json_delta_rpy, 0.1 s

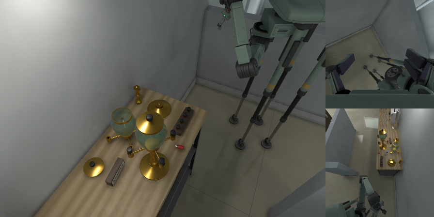R 444 -38 291, -15 -56 -82, -78 -45 44, 120. Base. Camera 808 1199 922, 2 -65 -76, -100 -2 -1

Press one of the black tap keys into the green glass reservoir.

{"arm": {"position": {"x": 18.0, "y": 0.1, "z": -18.2}, "rotation": {"roll": 3.6, "pitch": -1.4, "yaw": 7.7}}}
